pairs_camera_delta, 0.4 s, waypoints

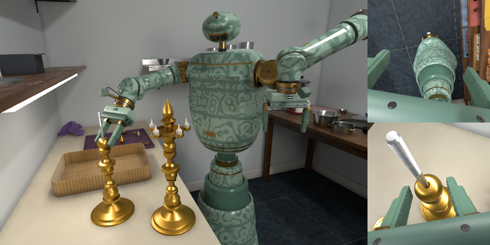R -254 60 731, -35 86 -38, -85 -12 51, 52. L 330 18 746, 3 95 29, -99 0 12, 110. Base. Camera 523, -3 -96 -28

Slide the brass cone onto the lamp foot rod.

R: position x=+13 y=-38 z=+64 rotation rx=+0.4 ry=+2.7 rz=+0.6 grip=+9 | L: position x=+0 y=-1 z=+1 | base forward=+0 left=+0 turn_left=+0.0
